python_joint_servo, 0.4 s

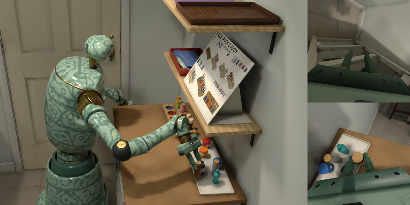R joints 71 66 -45 98 76 -116 -65, 598 -530 877, 36 -53 -77, -84 -55 -2, 29. L joints -11 54 -14 128 28 -64 -24, 410 333 623, 57 0 -82, 82 0 57, 35. Torso joints 173. Base. Camera 154 -1751 1896, 16 86 -48, 99 -16 4
right.servo_j([1.239, 1.144, -0.792, 1.717, 1.332, -2.020, -1.129])
right.gripper.move(0.029)
left.servo_j([-0.187, 0.946, -0.244, 2.226, 0.491, -1.110, -0.424])
left.gripper.move(0.035)
torso.move(0.173)
base.move(0.000, 0.000, 0.000)

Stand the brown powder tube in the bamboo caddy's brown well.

right.servo_j([1.192, 1.243, -0.773, 1.977, 1.403, -1.968, -1.196])
right.gripper.move(0.019)
left.servo_j([-0.186, 0.945, -0.245, 2.225, 0.491, -1.112, -0.424])
